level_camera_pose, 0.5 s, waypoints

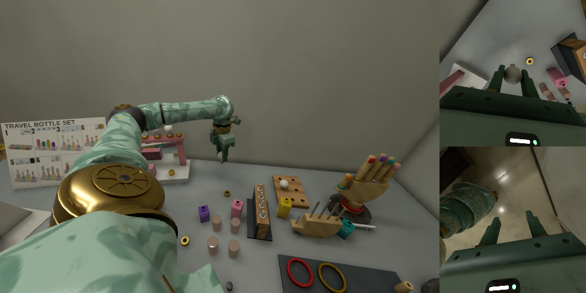R 416 421 -273, -1 100 0, 89 1 -46, 54. L 9 402 523, 1 100 1, 49 0 -87, 34. Base. Head 58 34. Camera 565, 0 56 83, 100 0 0
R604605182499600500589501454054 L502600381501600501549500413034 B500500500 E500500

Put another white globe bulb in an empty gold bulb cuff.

L477582378500600500593500463000 E499500
